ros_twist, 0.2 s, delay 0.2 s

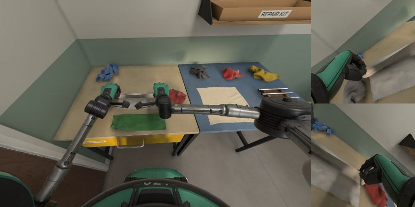R 537 -7 859, 49 4 -87, 87 5 49, 0, tips 16 46 121, 21 59 125, 4 56 124, -13 53 122, -28 56 109. L 535 213 859, 49 2 -87, -87 -5 -49, 0, tips 16 -46 121, 20 -59 125, 4 -56 124, -13 -53 122, -28 -55 110. Base. Head 0 46. Camera 128 0 1300, 61 0 -79, 0 -100 0

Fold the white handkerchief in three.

right_twist: {linear: {x: -0.046, y: -0.003, z: -0.034}, angular: {x: 0.04, y: -0.22, z: 0.00}}
right_gripper: {position: 0.000}
right_thumb: {thumb_x: 0.000, thumb_y: 0.000, thumb_z: 0.000}
right_index: {index_x: 0.000, index_y: 0.000, index_z: 0.000}
right_middle: {middle_x: 0.000, middle_y: 0.000, middle_z: 0.000}
right_ring: {ring_x: 0.000, ring_y: 0.000, ring_z: 0.000}
right_little: {little_x: 0.000, little_y: 0.000, little_z: 0.000}
left_twist: {linear: {x: -0.046, y: 0.001, z: -0.035}, angular: {x: -0.01, y: -0.18, z: 0.00}}
left_gripper: {position: 0.000}
left_thumb: {thumb_x: 0.000, thumb_y: 0.000, thumb_z: 0.000}
left_index: {index_x: 0.000, index_y: 0.000, index_z: 0.000}
left_middle: {middle_x: 0.000, middle_y: 0.000, middle_z: 0.000}
left_ring: {ring_x: 0.000, ring_y: 0.000, ring_z: 0.000}
left_little: {little_x: 0.000, little_y: 0.000, little_z: 0.000}
cmd_vel: {linear: {x: 0.000, y: 0.000}, angular: {z: 0.00}}
head: {pan: 0.00, tilt: 0.00}
